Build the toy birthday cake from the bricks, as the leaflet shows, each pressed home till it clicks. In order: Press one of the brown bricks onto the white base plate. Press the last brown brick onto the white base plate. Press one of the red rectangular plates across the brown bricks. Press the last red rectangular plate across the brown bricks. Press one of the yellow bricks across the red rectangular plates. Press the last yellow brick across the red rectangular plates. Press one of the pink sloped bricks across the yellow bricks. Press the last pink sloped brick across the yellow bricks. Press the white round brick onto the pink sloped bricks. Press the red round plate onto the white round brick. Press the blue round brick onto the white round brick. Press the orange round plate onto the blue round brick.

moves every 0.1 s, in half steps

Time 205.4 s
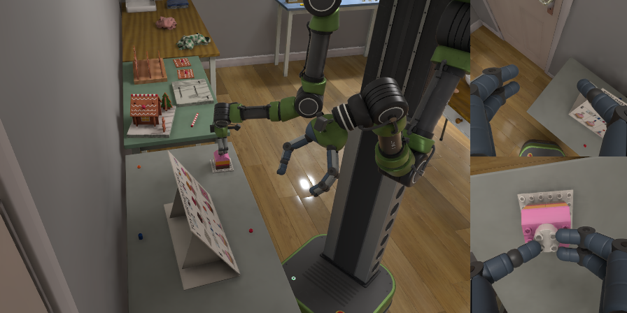C536 R484752609501600500519500402016t500483629i512516631m488516630e567671573 L532632414448571452427494568071t500544645i512456646m488456646e613662465

R503464495i500504500
R502462466501496507500
R502468432503492513500t500499501m500501500
R504484398506490519500
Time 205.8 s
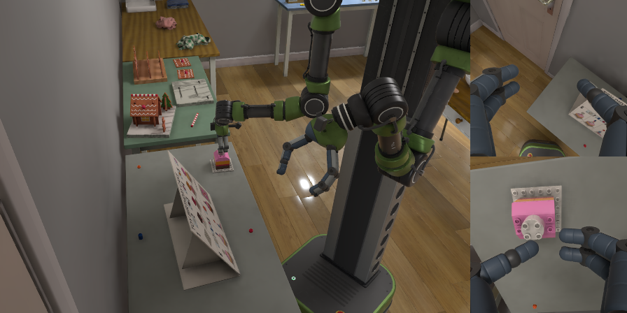C536 R484745602497600501522502402022t500480629i512520631m488519631e572670573 L532632414448571452427494568071t500544645i512456646m488456646e613662465

R505500376507488523500
R507514366507486526500t500499500
R509522365505486524500
R513526366504484523500
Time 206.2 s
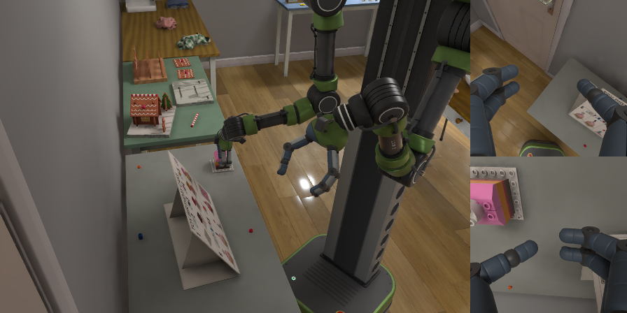C536 R484747582484599505528510404023t500479630i512520631m488519631e580670575 L532632414448571452427494568071t500544645i512456646m488456646e613662465

R517528368503484521500
R528530369499482517500
R540532372496480511500
R552532377494476502500
